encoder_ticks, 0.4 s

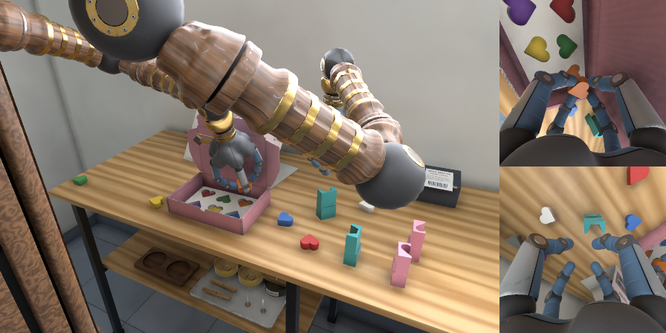R joints 60 52 -79 103 54 -106 -56, 650 -337 945, 0 0 -100, 0 100 0, 55, tips 0 -38 179, 37 0 179, 0 37 179, -37 0 179. L joints 14 71 -109 113 44 -84 -30, 533 -112 896, 34 -4 -94, 69 69 22, 36, tips 0 26 179, 28 0 179, 1 -30 179, -26 -1 179. Torso joints 427. Base. Camera -242 -589 1425, 76 45 -47, 48 -87 -4
2734,2642,1147,3223,2662,837,1409,55,0,-38,179,37,0,179,0,37,179,-37,0,179,2207,2854,806,3334,2550,1093,1712,36,0,26,179,28,0,179,1,-30,179,-26,-1,179,427,0,0,2048

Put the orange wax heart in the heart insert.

2734,2642,1147,3223,2662,837,1409,56,0,-37,178,38,0,179,0,38,179,-38,0,179,2210,2853,804,3333,2548,1095,1711,21,1,19,176,18,0,174,0,-17,173,-17,-3,175,427,0,0,2048
